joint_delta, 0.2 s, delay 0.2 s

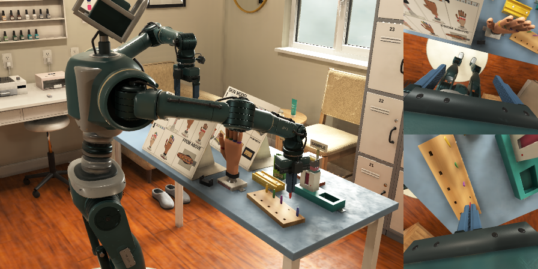R joints 86 34 -113 59 100 -66 -61, 580 -296 99, 2 -1 -100, 100 -9 2, 2. L joints 112 30 -90 118 -68 91 -79, 336 65 356, 0 0 -100, 21 -98 0, 110. Torso joints 495. Base. Camera -262 -1443 806, 38 86 -35, 92 -40 1

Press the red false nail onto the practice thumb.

R604524502562524402808498 L499501499502498499500500 T501 B500500500
